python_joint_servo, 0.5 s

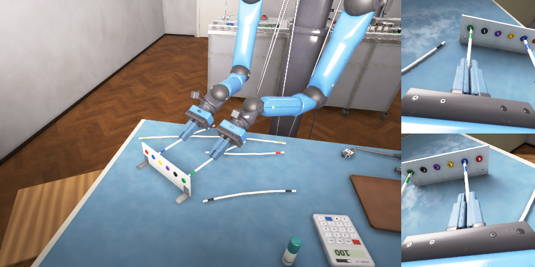R joints -18 6 98 -27 -46 -151, 648 -104 813, 89 -5 -45, -5 -100 1, 6. L joints -22 9 95 -22 -45 -155, 656 48 816, 88 -7 -46, -8 -100 0, 6. Torso joints 568. Camera 1132 404 1347, -60 -53 -60, -66 75 0
right.servo_j([-0.321, 0.098, 1.716, -0.474, -0.804, -2.629])
right.gripper.move(0.006)
left.servo_j([-0.383, 0.153, 1.661, -0.388, -0.784, -2.712])
left.gripper.move(0.006)
torso.move(0.568)

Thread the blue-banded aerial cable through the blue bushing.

right.gripper.move(0.000)
left.servo_j([-0.379, 0.195, 1.602, -0.415, -0.776, -2.679])
left.gripper.move(0.000)
